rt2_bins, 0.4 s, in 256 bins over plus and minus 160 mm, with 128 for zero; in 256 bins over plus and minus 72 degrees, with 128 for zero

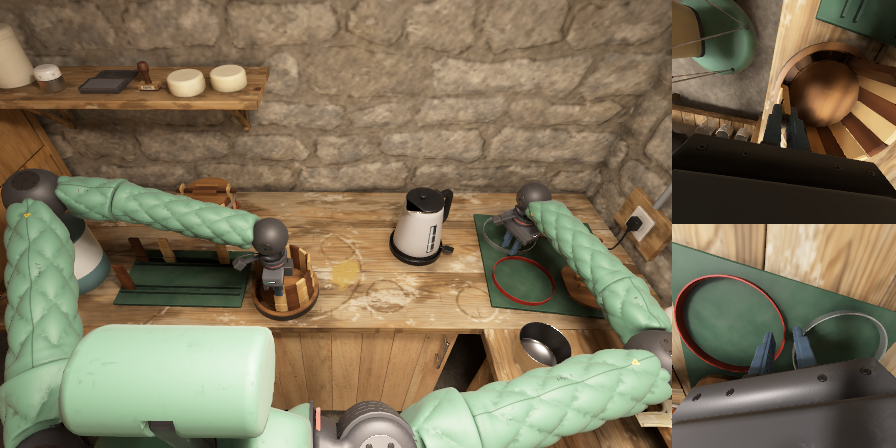R 680 -775 982, 0 0 -100, 95 31 0, 26. L 516 -53 1038, 0 0 -100, 100 -5 0, 8. Base. Camera -91 -176 1873, 71 -4 -70, -5 -100 0

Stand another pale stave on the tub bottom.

0 128 128 128 128 128 128 195 131 128 123 128 128 128 255 128 128 128
